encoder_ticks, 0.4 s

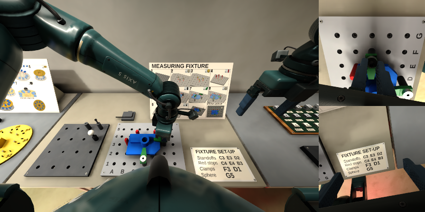R joints 112 74 -86 125 -71 107 -127, 332 -306 243, 0 0 -100, 0 -100 0, 110. L joints 121 2 -121 111 -67 55 169, 335 -21 93, 1 1 -100, -97 22 -1, 16. Torso joints 395. Base. Head 0 44. Camera 111 0 477, 72 0 -69, 0 -100 0
3317,2896,1067,3465,1239,3261,602,110,3421,2076,666,3308,1283,2673,3974,16,395,0,0,2048,2048,2548

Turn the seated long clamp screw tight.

3317,2896,1067,3464,1239,3261,602,110,3420,2077,666,3307,1282,2675,3968,2,395,0,0,2048,2048,2548
